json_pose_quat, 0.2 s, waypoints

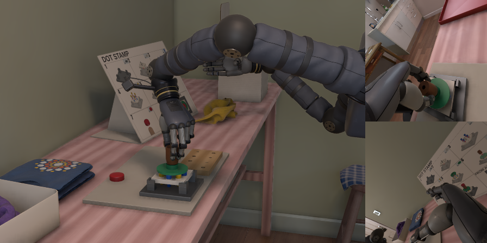R 597 -227 260, 14 99 6, 99 -14 -3, 96, tips 15 -12 123, 21 106 124, 4 106 125, -13 107 122, -28 104 102. L 523 330 114, 0 0 -100, 76 -65 0, 28, tips 15 -25 124, 24 -68 125, 6 -68 126, -10 -40 64, -21 -39 58. Base. Camera -49 1543 562, 39 -88 -26, -91 -41 0
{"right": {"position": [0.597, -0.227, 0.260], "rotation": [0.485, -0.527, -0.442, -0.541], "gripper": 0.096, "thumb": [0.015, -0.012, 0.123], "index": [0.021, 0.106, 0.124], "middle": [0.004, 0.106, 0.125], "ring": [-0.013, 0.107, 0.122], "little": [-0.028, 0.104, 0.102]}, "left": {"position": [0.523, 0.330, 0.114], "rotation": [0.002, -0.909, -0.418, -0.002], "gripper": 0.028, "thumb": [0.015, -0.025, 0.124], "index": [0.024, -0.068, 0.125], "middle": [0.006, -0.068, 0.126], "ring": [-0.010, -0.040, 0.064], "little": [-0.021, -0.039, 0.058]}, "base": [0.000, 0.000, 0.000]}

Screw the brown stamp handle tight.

{"right": {"position": [0.597, -0.226, 0.260]}, "left": {"position": [0.522, 0.330, 0.114], "rotation": [0.001, -0.946, -0.324, -0.002], "gripper": 0.013, "thumb": [0.016, -0.039, 0.121], "index": [0.023, -0.062, 0.123], "middle": [0.006, -0.061, 0.123], "ring": [-0.010, -0.040, 0.061], "little": [-0.020, -0.039, 0.056]}}
